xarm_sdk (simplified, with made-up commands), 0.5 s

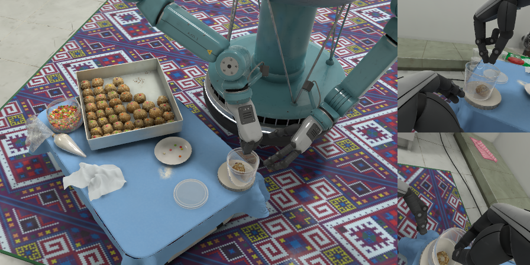R 422 -26 110, -16 -8 -98, 81 56 -18, 0, tips 15 42 124, 16 54 125, 6 44 68. L 343 37 39, 5 -76 -65, -100 -6 -1, 92, tips 15 7 124, 21 -100 125, 4 -100 125. Camera 1102 39 851, -67 -18 -72, -28 96 2
right.set_servo_cartesian([422.1, -25.8, 110.0, -169.8, -1.5, 124.1])
right.set_gripper_position(0)
right.move_thumb(14.8, 41.8, 123.6)
right.move_index(16.5, 53.6, 125.4)
right.move_middle(6.2, 43.9, 68.1)
left.set_servo_cartesian([343.4, 37.2, 39.1, -179.4, -49.4, -86.9])
left.set_gripper_position(813)
left.move_thumb(14.8, 6.6, 124.5)
left.move_index(20.9, -100.5, 125.4)
left.move_middle(3.7, -100.1, 125.3)

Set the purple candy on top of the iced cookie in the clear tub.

right.set_servo_cartesian([419.6, -24.5, 111.3, -177.2, 0.9, 104.2])
right.move_thumb(14.8, 43.9, 123.0)
right.move_index(17.5, 50.5, 124.4)
right.move_middle(6.2, 43.9, 68.2)
left.set_servo_cartesian([397.6, 75.7, 39.1, -179.4, -49.3, -88.0])
left.set_gripper_position(812)
left.move_thumb(14.8, 6.5, 124.5)
left.move_index(20.8, -100.4, 125.4)
left.move_middle(3.8, -100.3, 125.3)
